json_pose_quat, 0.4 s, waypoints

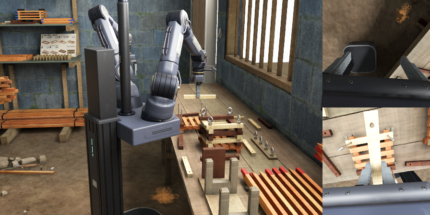R 439 0 203, 0 -1 -100, -59 -81 1, 21. L 242 470 280, 1 0 -100, 99 -11 1, 110. Base. Camera -852 -1479 670, 55 79 -27, 82 -57 -1
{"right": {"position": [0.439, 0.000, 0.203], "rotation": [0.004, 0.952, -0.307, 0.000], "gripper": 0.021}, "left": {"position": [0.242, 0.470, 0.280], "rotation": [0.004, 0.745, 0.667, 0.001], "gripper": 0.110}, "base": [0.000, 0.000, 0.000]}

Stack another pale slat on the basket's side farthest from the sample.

{"right": {"position": [0.436, 0.035, 0.197], "rotation": [0.002, 0.965, -0.263, -0.001], "gripper": 0.000}}
